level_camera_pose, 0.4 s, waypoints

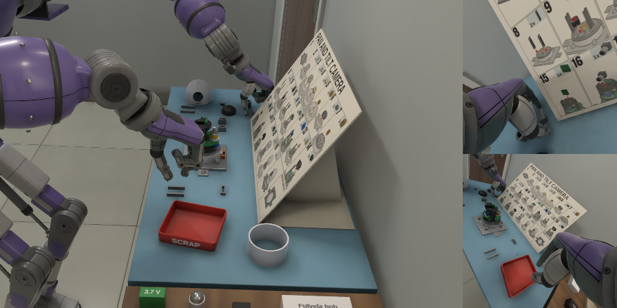R -67 481 667, 0 100 0, 91 0 42, 5, tips 15 32 124, 16 61 125, 7 44 74, -10 40 66. L 105 618 1158, 0 100 0, -97 0 -23, 24, tips 15 -20 124, 15 -75 126, 6 -43 74, -10 -40 66. Base. Camera 633, 3 55 83, 100 -6 0
R483620417500600500591500542005t500500500i500500500m500500500r500500500 L526655539500600500403500477024t500500500i500500500m500500500r500500500 B500500500

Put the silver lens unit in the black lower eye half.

Rm500500499 L526655539500600500403500477016t500495500i500506500r500500499
